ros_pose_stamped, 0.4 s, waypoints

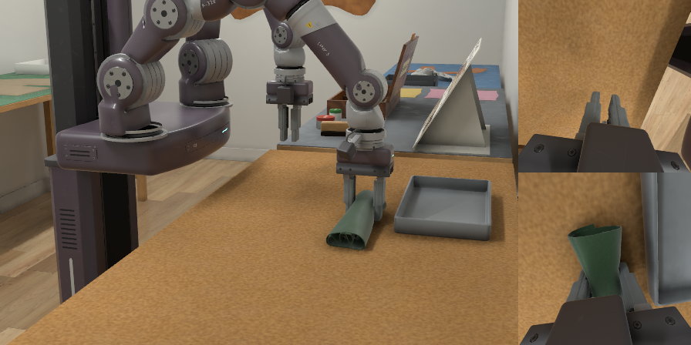R 515 -185 18, 0 0 -100, 100 -2 0, 41. L 297 97 92, -1 0 -100, -100 1 1, 15. Base. Camera 719 -1432 413, -30 92 -25, 95 31 -1
right_pose: {position: {x: 0.5155, y: -0.1849, z: 0.0180}, orientation: {x: 0.716, y: 0.699, z: 0.001, w: 0.001}}
right_gripper: {position: 0.0412}
left_pose: {position: {x: 0.2972, y: 0.0974, z: 0.0924}, orientation: {x: 0.704, y: -0.710, z: -0.004, w: 0.000}}
left_gripper: {position: 0.0154}
base: {forward: 0.0000, left: 0.0000, turn_left: 0.000}

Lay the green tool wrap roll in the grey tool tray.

right_pose: {position: {x: 0.5160, y: -0.1843, z: 0.0322}, orientation: {x: 0.716, y: 0.698, z: 0.002, w: 0.001}}
right_gripper: {position: 0.0404}
